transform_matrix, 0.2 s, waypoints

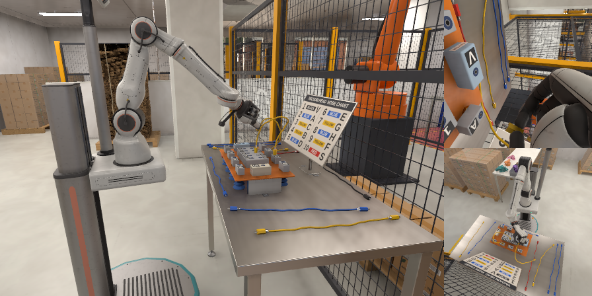R 683 23 1086, 78 -13 -61, 16 99 0, 0, tips 25 53 154, 26 81 157, 9 65 88, -14 62 78, -31 59 72. Base. Camera 87 -1170 1368, 30 91 -28, 95 -32 -1
matrix: -0.605 0.164 0.779 0.683 0.102 0.986 -0.128 0.023 -0.789 0.002 -0.614 1.086; gripper: 0.000; thumb: 0.025 0.053 0.154; index: 0.026 0.081 0.157; middle: 0.009 0.065 0.088; ring: -0.014 0.062 0.078; little: -0.031 0.059 0.072
base: 0.000 0.000 0.000

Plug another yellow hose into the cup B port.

matrix: -0.540 0.283 0.793 0.686 0.144 0.959 -0.245 0.014 -0.830 -0.018 -0.558 1.084; gripper: 0.001; thumb: 0.027 0.064 0.148; index: 0.027 0.070 0.151; ring: -0.015 0.062 0.079; little: -0.031 0.060 0.071
